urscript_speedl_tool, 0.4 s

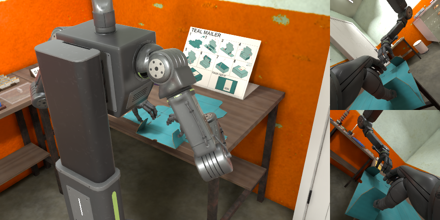R 10 817 1214, -38 84 39, -59 -54 60, 54, tips 13 5 105, 18 72 105, 3 72 105, -10 73 102, -23 73 92. L -103 816 1295, 49 84 -23, -76 54 36, 55, tips 12 -5 104, 17 -73 105, 4 -73 105, -10 -73 102, -23 -74 92. Base. Camera 879, -2 51 86, 100 3 0

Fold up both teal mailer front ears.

speedl(in_tool([0.006, 0.000, 0.061, 0.00, 0.00, 0.00]), a=5) # right
rq_move(86) # right
set_thumb([0.000, 0.000, 0.000]) # right
set_index([0.000, 0.000, 0.000]) # right
set_middle([0.000, 0.000, 0.000]) # right
set_ring([0.000, 0.000, 0.000]) # right
set_little([0.000, 0.000, 0.000]) # right
speedl(in_tool([0.006, 0.000, 0.062, 0.00, 0.00, 0.00]), a=5) # left
rq_move(86) # left
set_thumb([0.000, 0.000, 0.000]) # left
set_index([0.000, 0.000, 0.000]) # left
set_middle([0.000, 0.000, 0.000]) # left
set_ring([0.000, 0.000, 0.000]) # left
set_little([0.000, 0.000, 0.000]) # left
set_base([0.000, 0.000, 0.000])
